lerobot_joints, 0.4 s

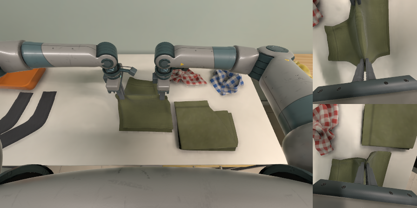R joints 70 21 -88 109 -109 91 -2, 510 -28 920, 0 0 -100, -100 1 0, 7. L joints 78 40 -99 116 74 -80 -12, 514 174 919, 1 1 -100, -100 1 -1, 8. Torso joints 809. Base. Head 0 60. Camera 123 1 1517, 50 0 -87, 0 -100 0
{"right_j1.pos": 70.4, "right_j2.pos": 21.3, "right_j3.pos": -88.3, "right_j4.pos": 108.8, "right_j5.pos": -109.0, "right_j6.pos": 90.5, "right_j7.pos": -2.1, "right_grip.pos": 6, "left_j1.pos": 78.2, "left_j2.pos": 39.8, "left_j3.pos": -98.7, "left_j4.pos": 116.3, "left_j5.pos": 73.9, "left_j6.pos": -80.0, "left_j7.pos": -11.9, "left_grip.pos": 6, "t1.pos": 809.3, "forward.pos": 0.0, "left.pos": 0.0, "turn_left.pos": 0.0, "pan.pos": 0.0, "tilt.pos": 59.9}

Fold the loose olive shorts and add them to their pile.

{"right_j1.pos": 73.8, "right_j2.pos": 21.9, "right_j3.pos": -85.9, "right_j4.pos": 110.9, "right_j5.pos": -104.8, "right_j6.pos": 93.3, "right_j7.pos": -1.7, "right_grip.pos": 3, "left_j1.pos": 82.2, "left_j2.pos": 39.7, "left_j3.pos": -96.8, "left_j4.pos": 117.9, "left_j5.pos": 79.0, "left_j6.pos": -82.7, "left_j7.pos": -11.0, "left_grip.pos": 4, "t1.pos": 810.5, "forward.pos": 0.0, "left.pos": 0.1, "turn_left.pos": 0.0, "pan.pos": -0.1, "tilt.pos": 59.9}
